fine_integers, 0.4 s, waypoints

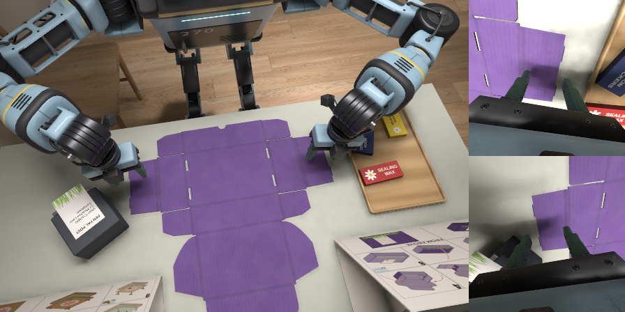R 501 -269 69, -2 7 -100, -11 99 7, 60. L 508 225 32, -1 -9 -100, 10 99 -10, 60. Base. Camera 820 -48 784, -42 5 -91, 16 99 -2
50056,-26925,6875,1663,-31223,-1159,5953,50755,22476,3232,-1616,-31295,1494,5953,0,0,0

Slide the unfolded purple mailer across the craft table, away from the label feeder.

51044,-27083,3375,1748,-31265,-1196,5953,50755,22476,3232,-1610,-31272,1400,5953,-28,-40,-2
